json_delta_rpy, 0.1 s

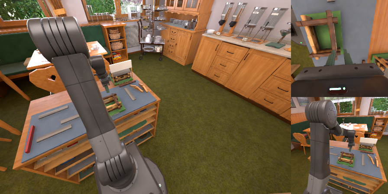R 559 -111 899, 1 1 -100, 100 -2 1, 26. Base. Camera -100 -44 1402, 61 -38 -70, -53 -85 0

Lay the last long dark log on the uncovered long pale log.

{"arm": {"position": {"x": 12.6, "y": -20.3, "z": -2.7}, "rotation": {"roll": -0.1, "pitch": -0.3, "yaw": 0.0}}}
